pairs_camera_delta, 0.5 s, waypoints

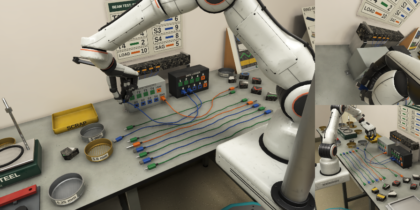R -155 -28 939, 5 86 50, 45 -47 76, 9, tips 22 53 175, 33 83 177, 8 83 177, -15 61 79, -31 59 73. Base. Camera 539, -9 -87 -49

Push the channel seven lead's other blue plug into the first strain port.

position x=+44 y=+4 z=+13 rotation rx=+1.7 ry=+17.6 rz=+9.6 grip=-9 thumb thumb_x=+2 thumb_y=+22 thumb_z=-8 index index_x=-2 index_y=-11 index_z=-4 middle middle_x=+0 middle_y=-11 middle_z=-5 ring ring_x=+0 ring_y=+1 ring_z=-1 little little_x=+1 little_y=-1 little_z=+1 | base forward=+0 left=+0 turn_left=+0.0
